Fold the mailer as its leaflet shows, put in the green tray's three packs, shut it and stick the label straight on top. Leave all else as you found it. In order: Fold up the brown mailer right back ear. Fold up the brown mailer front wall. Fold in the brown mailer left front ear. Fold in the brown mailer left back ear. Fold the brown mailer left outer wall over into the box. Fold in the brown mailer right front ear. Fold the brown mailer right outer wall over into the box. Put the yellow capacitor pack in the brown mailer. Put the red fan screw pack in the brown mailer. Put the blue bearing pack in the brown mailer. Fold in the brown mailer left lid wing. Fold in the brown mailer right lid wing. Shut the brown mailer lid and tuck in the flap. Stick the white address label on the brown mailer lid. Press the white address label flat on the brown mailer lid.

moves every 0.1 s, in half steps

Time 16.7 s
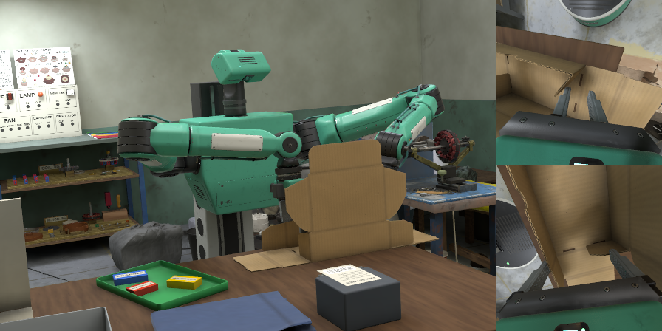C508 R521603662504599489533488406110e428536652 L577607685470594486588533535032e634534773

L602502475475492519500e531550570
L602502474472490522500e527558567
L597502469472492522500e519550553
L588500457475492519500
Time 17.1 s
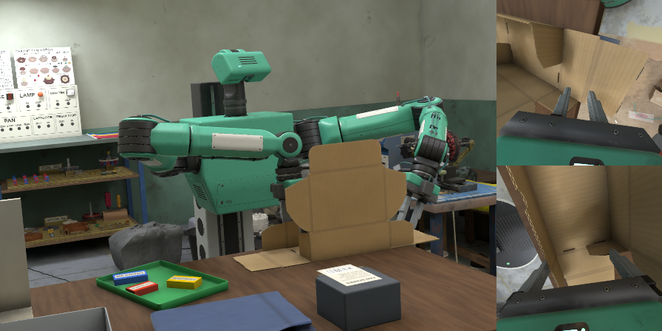C508 R521603662504599489532488406110e428537652 L598608680457584467579553532032e640545786

L564498439485494511500
L536500429
L494498442
L462500470499500498500
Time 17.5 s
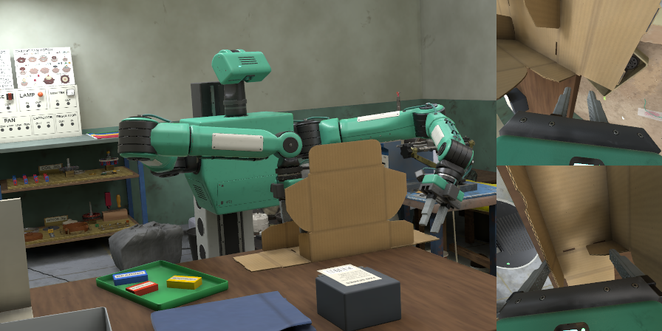C508 R521603662504599489532488406110e428536652 L608608668454579460575559530032e639549779

L455500512495496493500e499480509
L462504544495494487500e505474539
L460504555492492481500
L450506546492492480500
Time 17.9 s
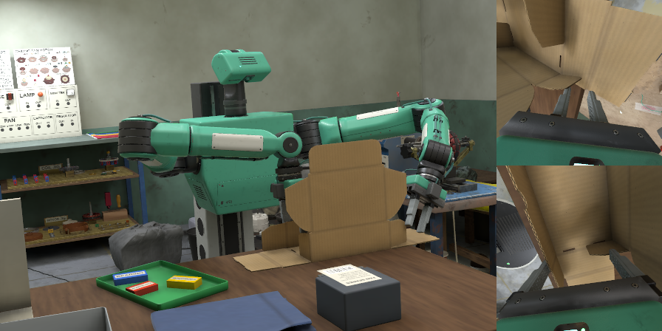C508 R521603662504599489532488406110e428537652 L599608672460581457578555531032e640544785

L440504533494494481500
L432502519499496481500
L429500501500496485500
L431498485501498487500e476460436
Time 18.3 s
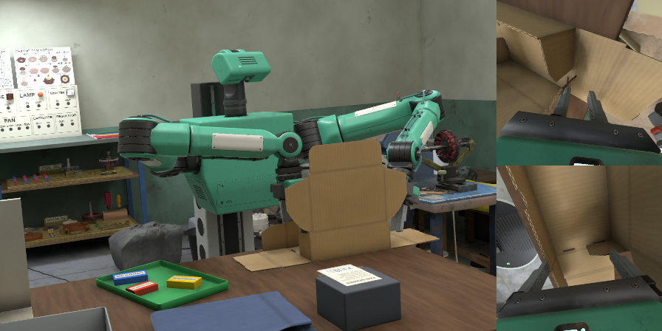C508 R521603662504599489532488406110e428537652 L587609678474584452583544533032e638537783

L439498467501498487500e472462425
L444498452499498487500e465468415
L461498441498498490500e466478421
L477496443499498492500
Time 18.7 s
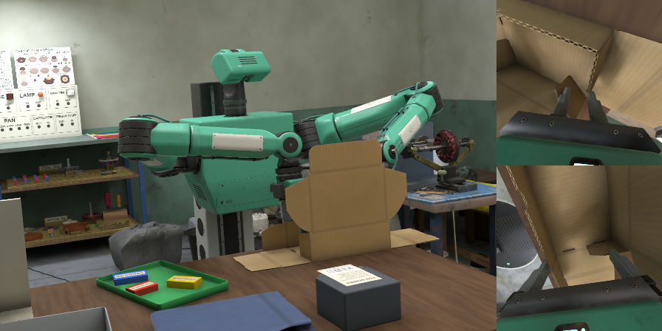C508 R521603662504599489532488406110e428536652 L575609670483586451586537535032e631530767

L489498463
L497498486499500498500
hold
hold
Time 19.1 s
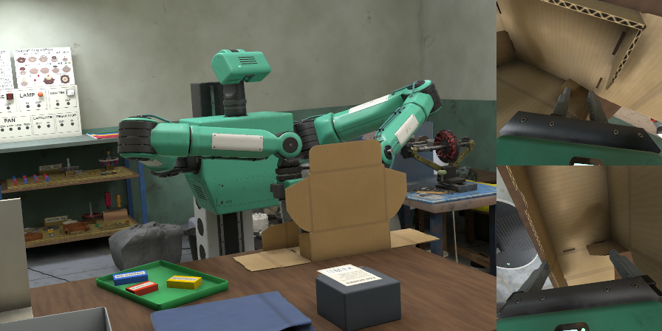C508 R521603662504599489532488406110e428537652 L573608664486586451587534535032e629529762

hold
L527500541507504506522
L557502576516508508500
L588502577534510503500
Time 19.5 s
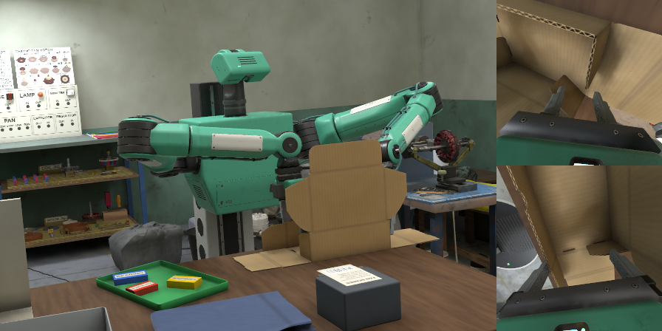C508 R521603662505599489532488406110e428537652 L576609669483587454587535535052e633532771

L600502559548512496500e506500519
L605502550545512494500e503498512
L604508554534510499500e511512528
L603516562520506502500e520526548
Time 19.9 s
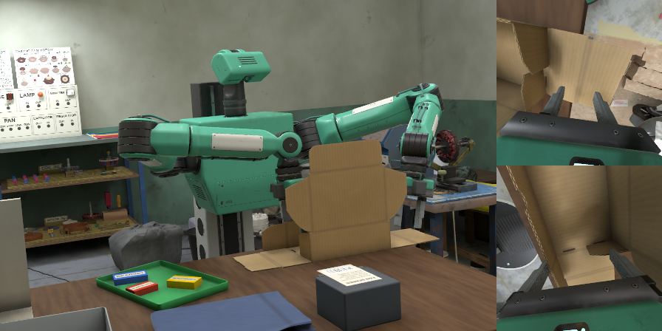C508 R521603662505599489532488406110e428537652 L600610683481597484591523535054e636533777

L599520563511504506500e522532558
L591526558507502506500e519532557
L579536550507502506500e514530544
L545552531e509534518
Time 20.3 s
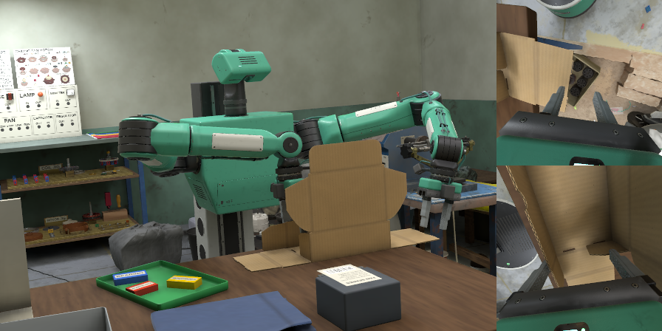C508 R521603662504599489532488406110e428537652 L619615695476597491590526535054e640540789

L515560509e507540501
L493540499e504530494
L488514496
L484488493
